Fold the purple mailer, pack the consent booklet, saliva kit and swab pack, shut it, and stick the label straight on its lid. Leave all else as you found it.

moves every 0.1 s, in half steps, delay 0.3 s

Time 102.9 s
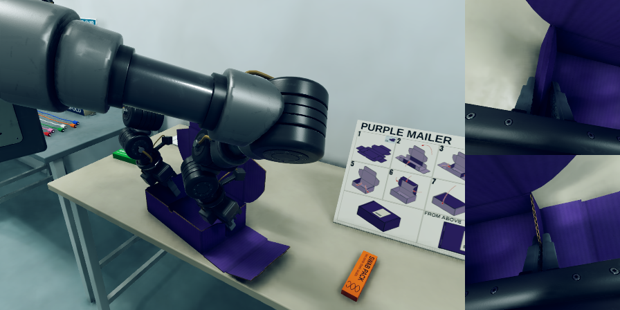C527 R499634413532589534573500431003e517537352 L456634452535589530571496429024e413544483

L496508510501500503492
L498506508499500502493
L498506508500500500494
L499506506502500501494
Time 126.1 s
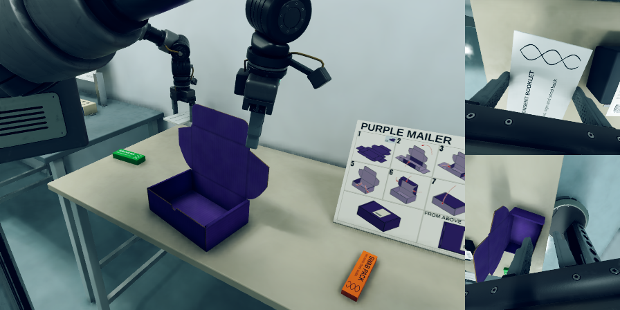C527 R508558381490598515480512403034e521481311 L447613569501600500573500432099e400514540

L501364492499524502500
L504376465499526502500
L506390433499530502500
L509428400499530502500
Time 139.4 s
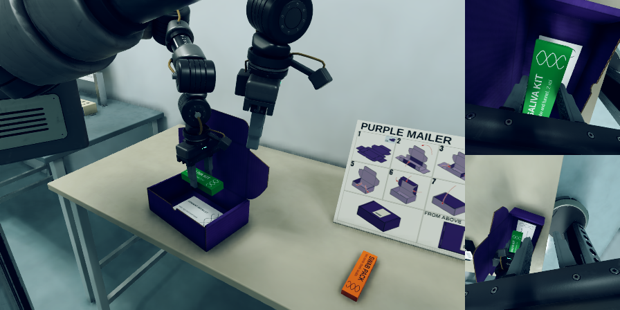C527 R508558381490598515480512403034e521481311 L478614437506600507432509427044e455515481

L500536500
L500574500
L497594501
L499588502e490574492
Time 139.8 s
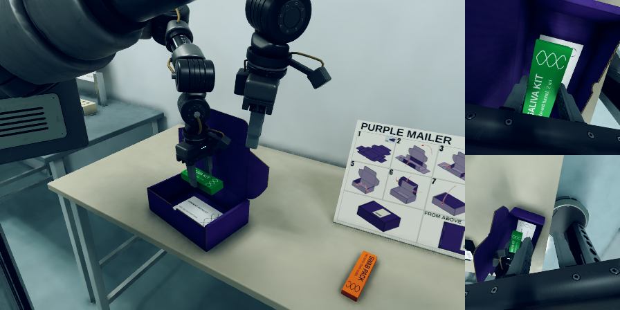C527 R508558381490598515480512403034e521481311 L478615437506600506432509427044e455515482

L498568499e486570498
L498542499e487550499
L498520499e494522500
hold
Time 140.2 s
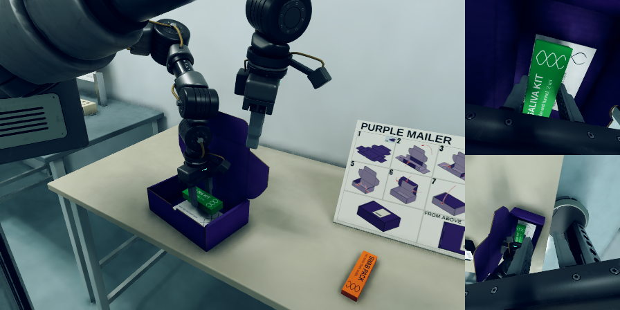C527 R508558381490598515480512403034e521481311 L478633437506600506432509427044e454528479

L500500500
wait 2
R535536499499482497528 L500500500500500500510
R572574499498466495500
R593596500496458494500
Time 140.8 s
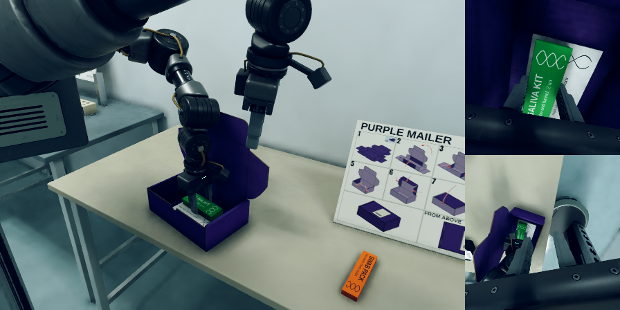C527 R508558381490598515480512403034e521480311 L478637437506600507432509427044e453535479

R595596500497456492500 L502494501
R593596500497456492500e520538534 L500456500
R590592498498456490500 L498414499
R591592499498456490500 L496390498
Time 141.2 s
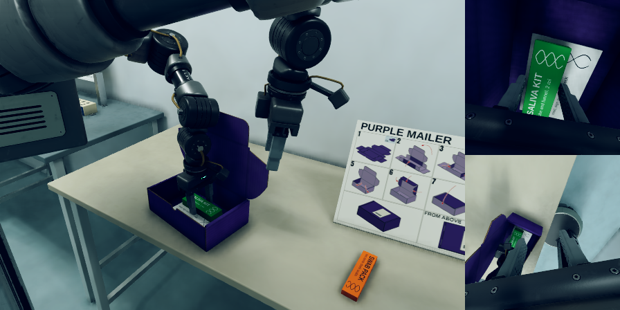C527 R519569381490599511498511401060e524487314 L478637437506600507432509427054e452535479

R593594500498456490500 L494386500499496502500e506416518
R593596500498456490500 L479388509497480501500e501402524
R596598499498456490500 L462386519494460500500e490384535
R593594500498456490500 L448386526493450501500e478386547
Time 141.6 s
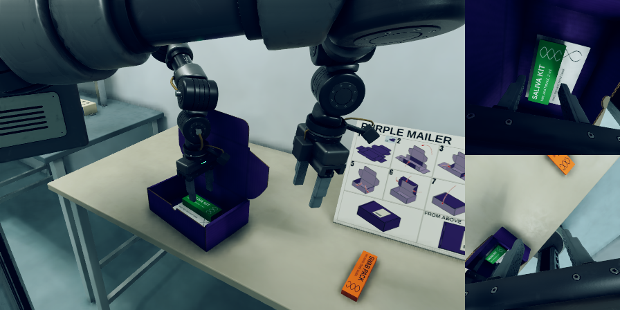C527 R538589381492599506530508405062e529496322 L478622437507600506432509427054e454525482

R592590502498456490500e509570567 L446382525491448501500e469392550
R589596500498456490500e502588568 L444386525491448501500e460388544
R581600499497458492500e495590574 L447388523491448501500e453390541
R558598500499472493500e490588565 L447386523492446503500e445400544
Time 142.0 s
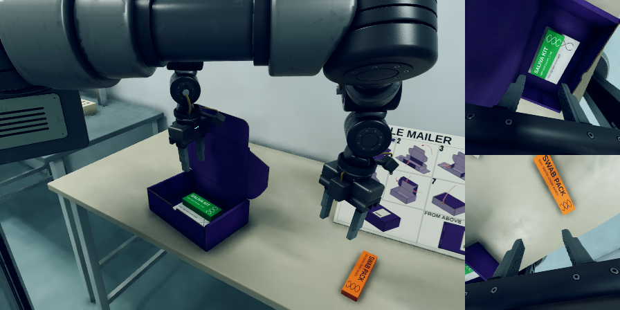C527 R557608381495600502558505418062e532506335 L472599440506600504450507414054e452503489

R530588501e485584546 L447386523492446503500e437410547
R509554499 L447386523491448501500e429414546
R500522500 L445384523491448501500e418414546
L445384523491448501500
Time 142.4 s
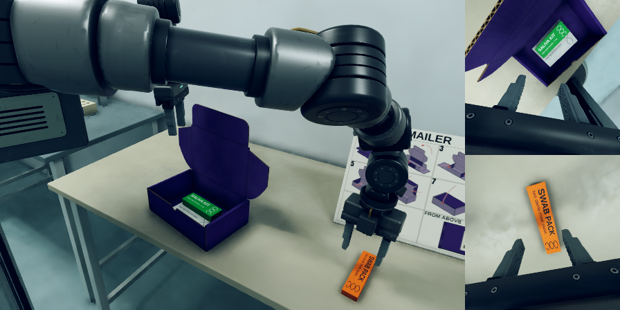C527 R572628381499600500577501437062e531524350 L461576445506600500484501401054e442482498

L445386527493446501500
L446400542490440502500
L444422561488434502500
L449466587488434504500
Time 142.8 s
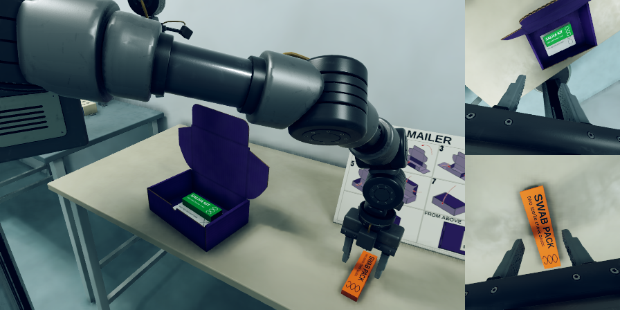C527 R573635381500600500578500437062e530530353 L450553450507600496521495402054e426464507

L455508605489436506500e392534583
L463540610488440508500e406560580
L470556609491446507500e410558566
L473560606491448507500e408554555
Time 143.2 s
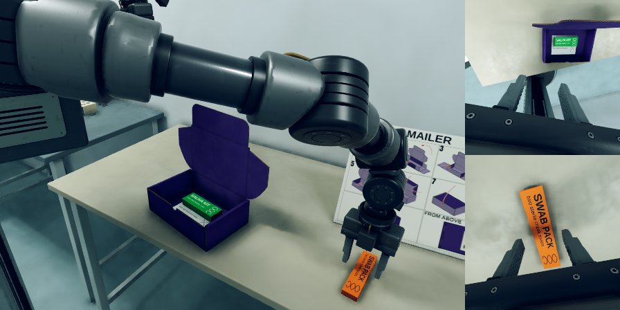C527 R573635381500600500578500437062e530530353 L440537461509599493560489421054e403458520

L472560605491450505500e409558547
L471560607492450503500e411566541
L472556599494452504500e421550528
L483536567497468503500e450524512
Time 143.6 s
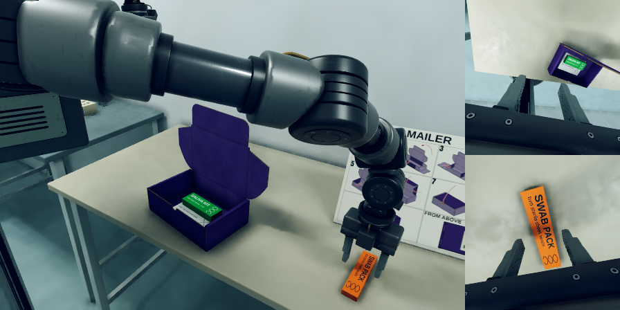C527 R573635381500600500578500437062e530530353 L433547484508599488586487451054e384469535

L496514526
hold
hold
L501498498
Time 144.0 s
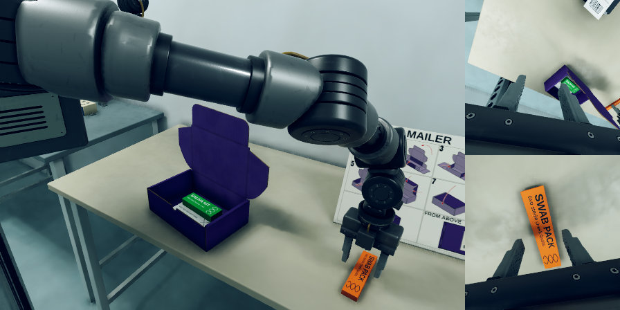C527 R573635381500600500578500437062e530530352 L428558503509598485597488481054e368479541

hold
hold
R500500504 L497498501
hold
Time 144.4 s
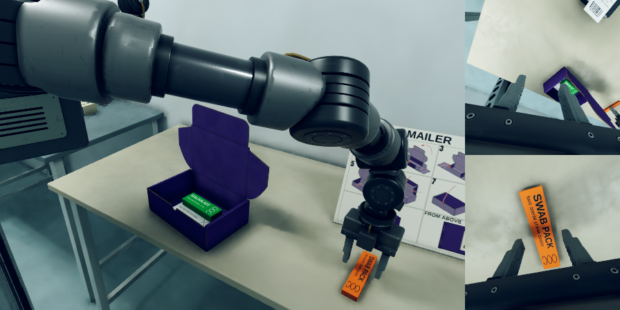C527 R573635381500600500578500437062e530530352 L428558502509599486598488482054e368479541

R499500502 L500498500
hold
hold
hold
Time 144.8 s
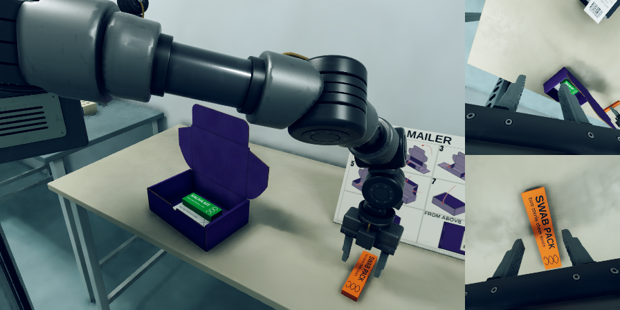C527 R573635381500600500578500437062e530531353 L428558503509599486598488482054e367479541

R503510499500498500500
R505522498500496500500
R503528499
R502526501500498500460
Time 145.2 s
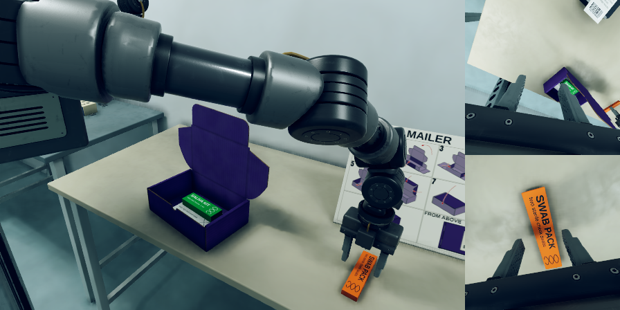C527 R573635382500600500578500437062e530530353 L428558503509599486598488481054e367479541

R500516500500500500460
R498506499500500500460
R500500500500500500460
R500500500500500500467
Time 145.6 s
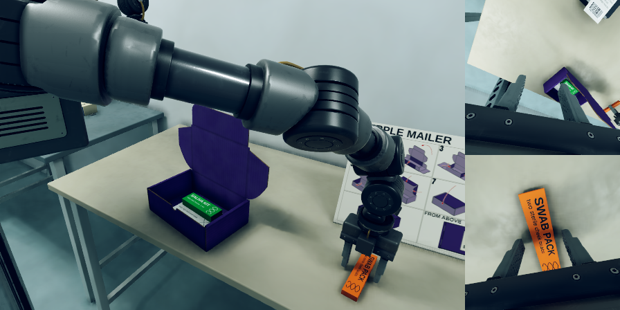C527 R574640381500600500579500439061e528535356 L428558503509599486598488482054e367479541

R500500500
hold
hold
hold
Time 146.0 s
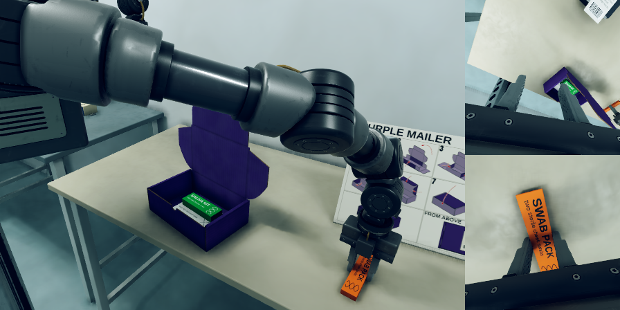C527 R574641381500600500579500439033e528536357 L428558503509599486598488481054e367479541

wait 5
R501502498
hold
hold
hold
R501488498
R501472498
R500448500
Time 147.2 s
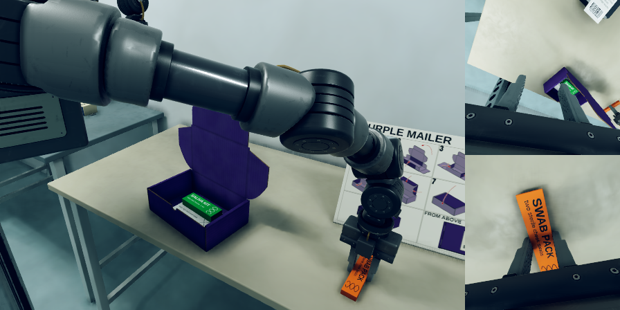C527 R574641381500600500579500438033e528536357 L428558503509599486598488482054e367479541

R500436500
R500450500
hold
hold
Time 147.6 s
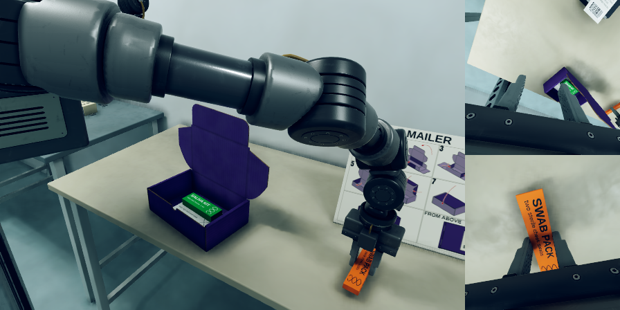C527 R574634381500600500579500438033e529531354 L428558503509599486598488481054e367479541

hold
R500500500
B496500500
L498500499 B484500500
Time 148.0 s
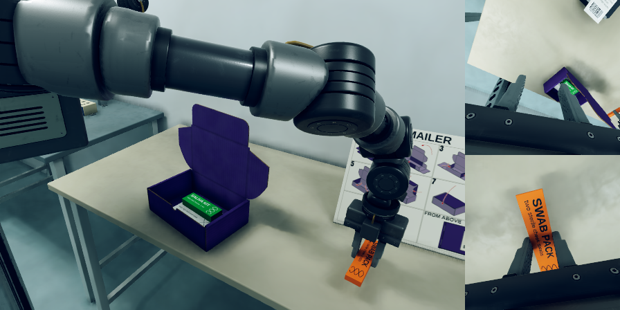C527 R574629381500600500579500438033e531526351 L428558503509599486598488482054e367479541

B468500502
B456499506
B451499508
B454499505
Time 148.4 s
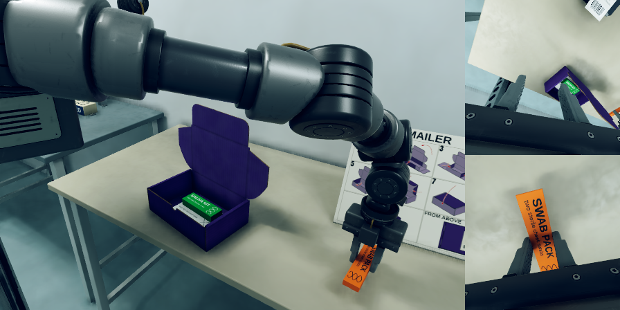C527 R571630377499600499578500437033e528526348 L427559501509599485597488480054e367479540

B463499504
B479499503
hold
hold
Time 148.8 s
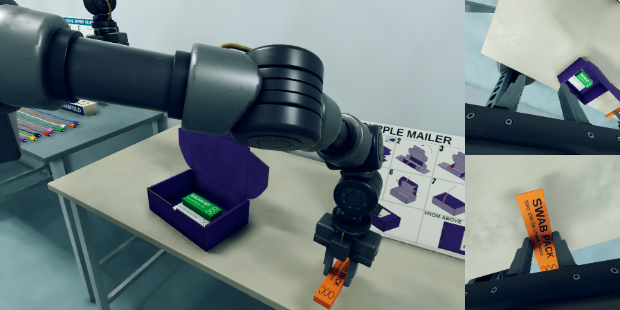C527 R552628366500600500579500438033e512526338 L406557489510599486597487481054e350479529

hold
hold
hold
hold
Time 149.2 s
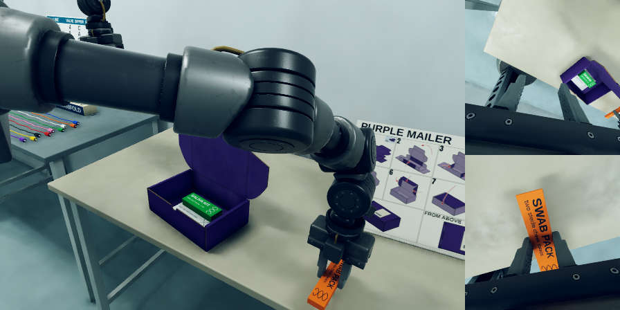C527 R551630367499600500579500439033e508526337 L405558489509599486598488482054e344479526

hold
hold
hold
hold
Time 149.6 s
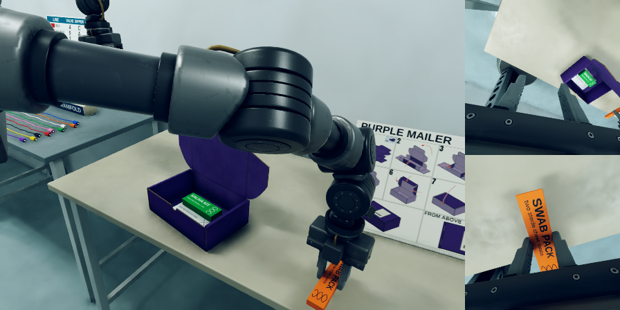C527 R550629365500600500579500439033e507526336 L404558487510599486598488481054e344479526

hold
R461480527500522500500 B500500500
R422462557500546500500
R401448572500558500500
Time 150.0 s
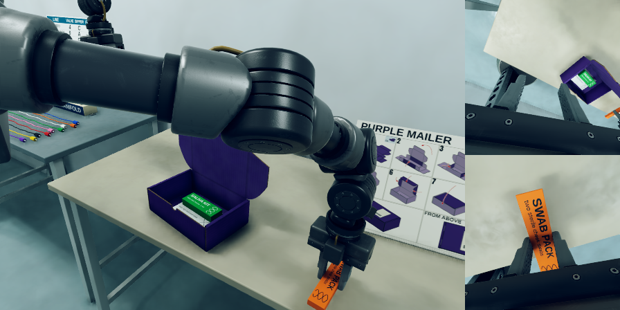C527 R551629366500600500579500438033e508526336 L405558488509599486598488481054e345479526

R399448571500558500500
R399448571499558502500
R399452573499558502500
R400458573499558502500e498488536
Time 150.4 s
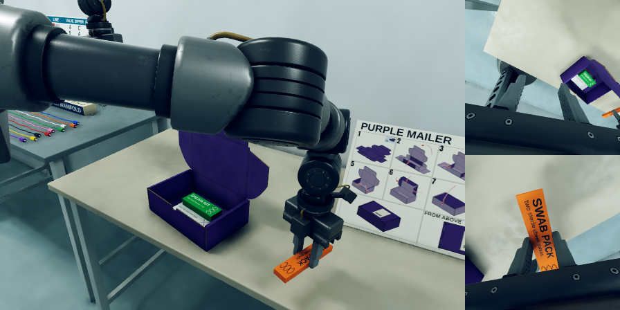C527 R536622376500600500557500418033e508523331 L405558488509599486598488481054e345479526

R398466573499560502500e496478550
R396476574499560502500e494476571
R393486577500560500500e489482580
R393500575500558500500e483494588
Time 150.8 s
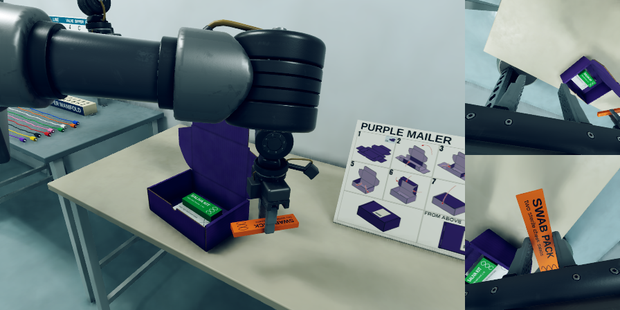C527 R516612391500600500519500402033e508520335 L405558488509599486598488481054e344479526

R394508578502558501500e476498594
R395516576499560502500e468514597
R395516576499560502500e461512599
R393516575500558500500e453512602
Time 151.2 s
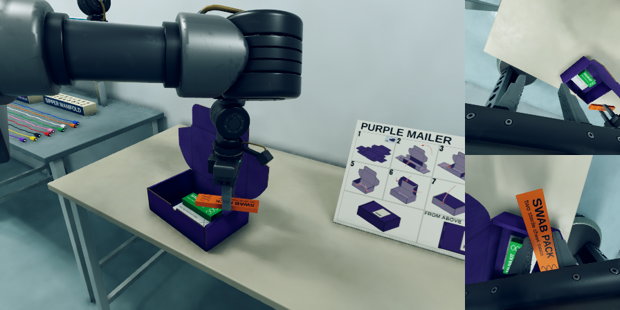C527 R494611407501600500477500403033e506517350 L405558488509599486598488481054e345479526

R399514571500554500500e451516592
R433508546502536501500e465518559
R475502518e488508519
hold
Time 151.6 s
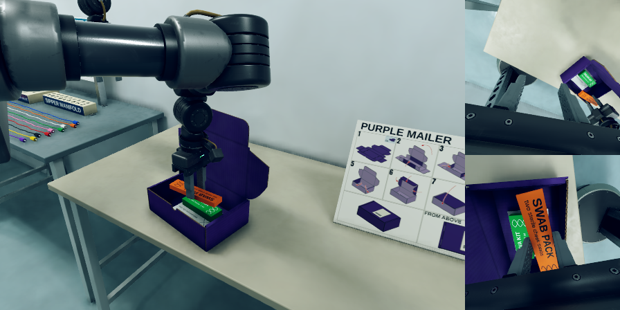C527 R473614422500600500440500420033e499519371 L405558488509599486598488481054e345479526

R504502495
R503498497500500500500
R500520500
R499556502
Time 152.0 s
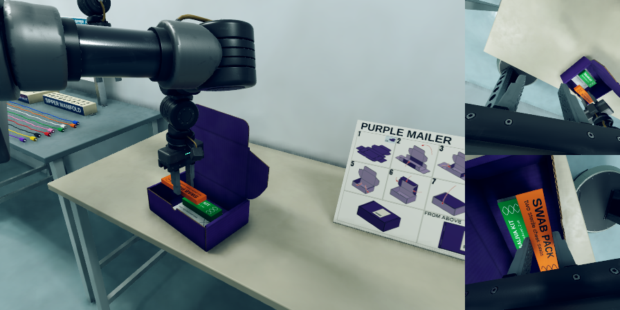C527 R467615426500600500432500427033e494521378 L405558488509599486598488481054e344479526

R500586500
R503594499
R503582499
R500558500
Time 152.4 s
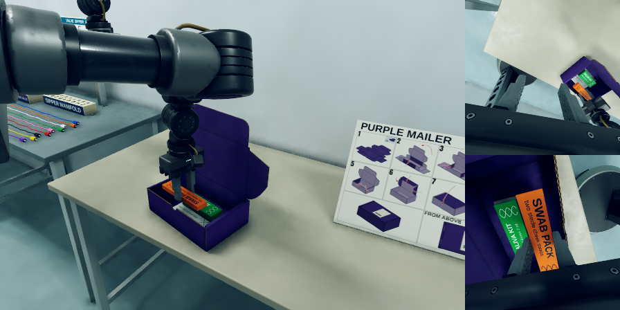C527 R467622426500600500432500427033e494524378 L404558488510599486598488481054e344479526

R499532502
hold
hold
R501500498
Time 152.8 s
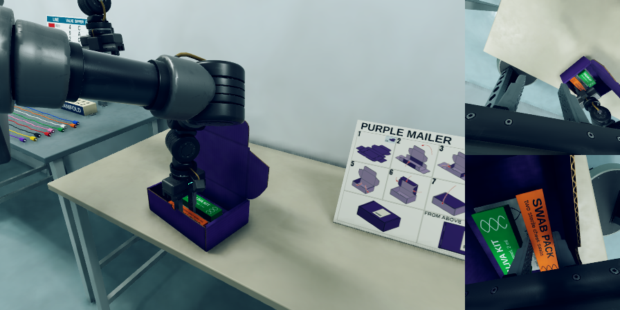C527 R468637426500600500432500427033e490536379 L405558488509599486598488481054e344479526

hold
R499500497500500500510 L504502500498498499503
R498500499500500500509 L527518503488486497500
R500500500 L554534505477474497500
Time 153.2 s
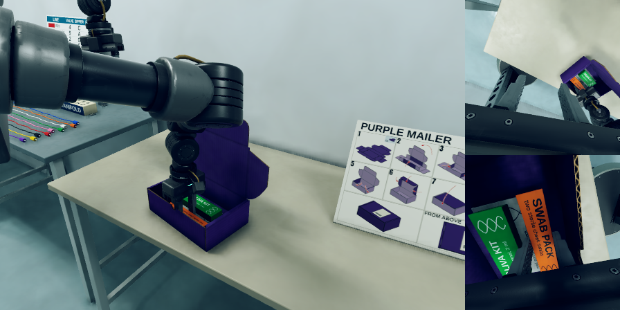C527 R468638426500600500432500427033e490537379 L405558488509599486598488481054e344479526

L570542508471468497500
R502492501 L577544508471466497500
R500454500e510462502 L575544507471464497500
R498410499 L573544506470464494500
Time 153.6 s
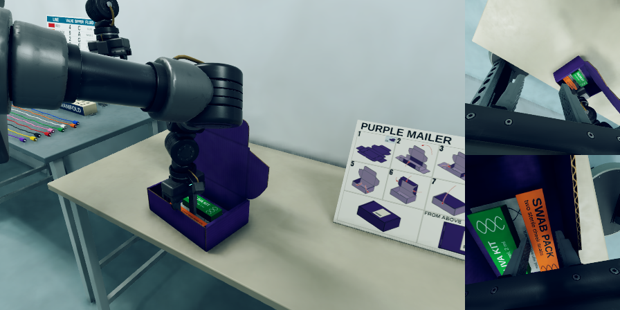C527 R467637426500600500432500427042e490537379 L412562488513596477599486494057e346483527

R500384500 L571542506470464494500
R504384495501500503503 L570544508472464495500
R535396484512500514500 L575544507472464495500
R569408468522502526500 L578544506470464494500e521554502
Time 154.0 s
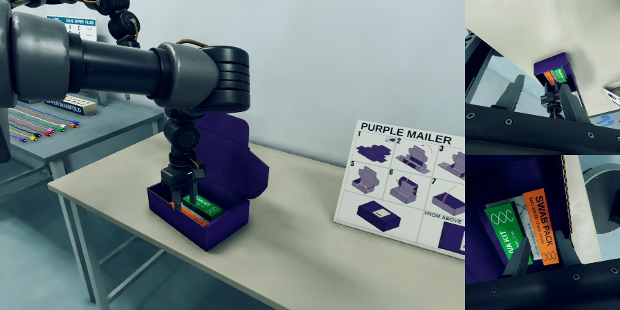C527 R468626426500600501432501427042e492530379 L427571490523589461596485522057e351493529

R591416458529502536500 L578542504470464494500e521552502
R595416455530500536500 L577542502472464495500
R594414457533500535500 L576544505470464494500
R590416461532500537500 L571546506470466494500
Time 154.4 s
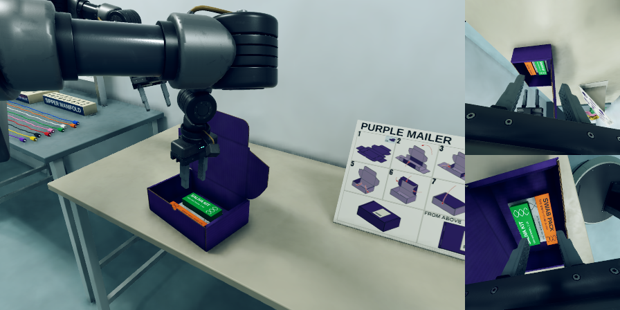C527 R476605423489599510431500427045e502518365 L442581492536579451587490548057e356504530

R596422477533500540500 L565544501476472495500
R602436499535500541500 L557542489484480496500
R598464534536502539500e499504528 L545538480492488499500
R587492566531502535500e494506588 L537534474
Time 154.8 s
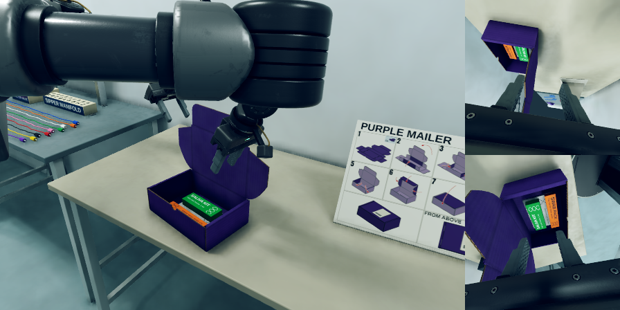C527 R495588414465588532431499427045e509513335 L457590493550568446573500568057e362517529

R558504563521500524500e490506591 L523524481
R525504534
R502500510
L498496495501500498500
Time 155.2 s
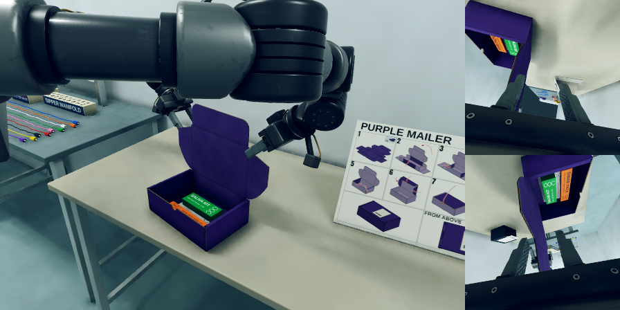C527 R514582421445567550432498427045e509513338 L466597488554565446569503573057e368525526

hold
L501500498
R501502503500500500500
hold
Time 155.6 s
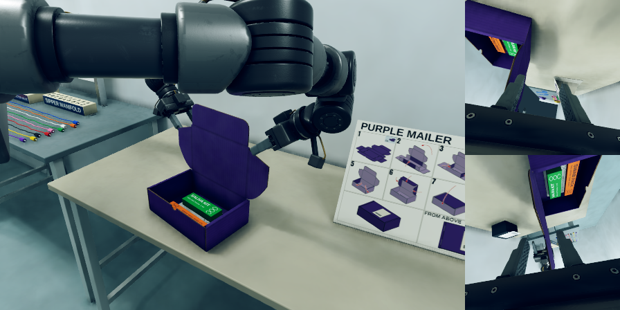C527 R515582424443565551432498427045e508513344 L466598488555564446568502573057e369527526

R499500502
R499500502
hold
hold
